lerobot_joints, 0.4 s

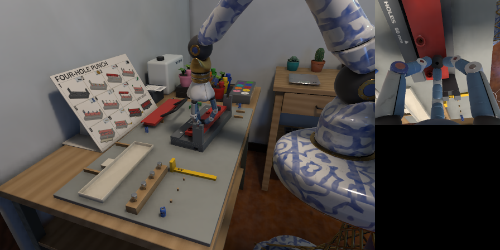R joints -4 27 -13 113 2 39 -142, 481 -65 95, 2 -8 -100, -68 73 -7, 19, tips 0 -21 147, 17 10 146, -10 5 146. Torso joints 521. Base. Camera 262 648 453, 32 -83 -45, -94 -34 -3
{"j1.pos": -4.4, "j2.pos": 26.7, "j3.pos": -12.7, "j4.pos": 113.3, "j5.pos": 2.1, "j6.pos": 39.2, "j7.pos": -141.8, "grip.pos": 13, "thumb_x.pos": 0.0, "thumb_y.pos": -20.9, "thumb_z.pos": 146.5, "index_x.pos": 17.2, "index_y.pos": 9.6, "index_z.pos": 146.0, "middle_x.pos": -10.2, "middle_y.pos": 5.4, "middle_z.pos": 146.1, "t1.pos": 521.4, "forward.pos": 0.0, "left.pos": 0.0, "turn_left.pos": 0.0}

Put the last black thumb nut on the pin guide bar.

{"j1.pos": -5.7, "j2.pos": 27.3, "j3.pos": -14.4, "j4.pos": 113.6, "j5.pos": 3.6, "j6.pos": 38.5, "j7.pos": -143.0, "grip.pos": 3, "thumb_x.pos": 0.0, "thumb_y.pos": -10.5, "thumb_z.pos": 142.3, "index_x.pos": 8.0, "index_y.pos": 1.8, "index_z.pos": 140.9, "middle_x.pos": -2.6, "middle_y.pos": -0.4, "middle_z.pos": 141.7, "t1.pos": 520.6, "forward.pos": 0.0, "left.pos": 0.0, "turn_left.pos": 0.0}
